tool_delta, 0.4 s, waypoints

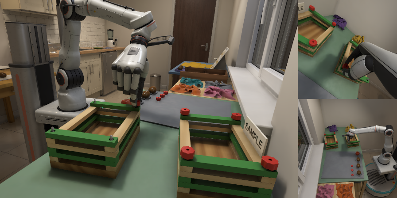R -37 214 618, -1 100 0, -26 0 -97, 9, tips 21 46 176, 22 90 178, 9 63 98, -14 59 88, -31 58 80. Base. Camera 347, 1 32 95, 100 -4 0

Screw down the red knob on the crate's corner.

R501499499500500500506t494496500i506503500m500500499r500500500l501500500 B500500500
